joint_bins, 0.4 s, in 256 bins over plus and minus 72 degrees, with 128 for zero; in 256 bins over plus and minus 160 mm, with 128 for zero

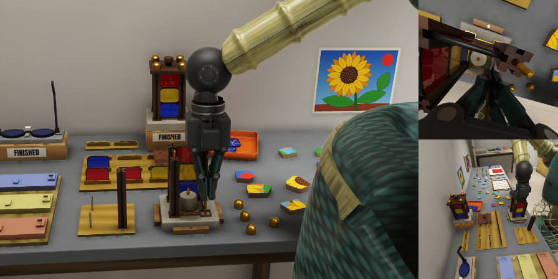R joints 131 3 61 110 134 58 83, 519 196 883, -11 0 -99, -3 -100 0, 3. Torso joints 481. Base. Camera -481 383 1426, 90 -17 -40, -17 -98 3

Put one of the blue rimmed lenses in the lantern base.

128 128 128 128 128 127 129 40 128 128 128 128
